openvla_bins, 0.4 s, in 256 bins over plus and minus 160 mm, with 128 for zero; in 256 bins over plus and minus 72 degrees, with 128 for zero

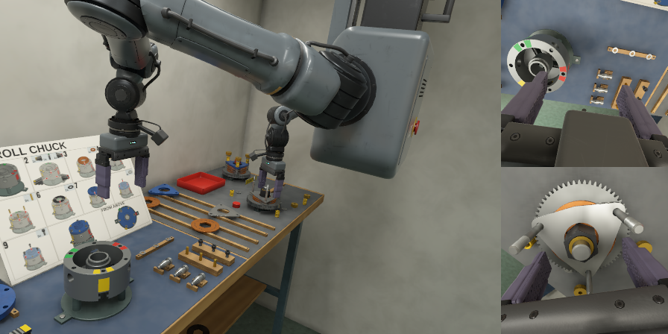R 71 87 1355, -14 95 28, -52 -31 80, 94. L -289 44 793, -14 95 28, 48 -18 86, 94. Base. Camera 1376, 14 -95 -28

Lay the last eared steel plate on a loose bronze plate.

116 78 94 127 134 130 146 128 128 128 128 128 128 255 128 128 128
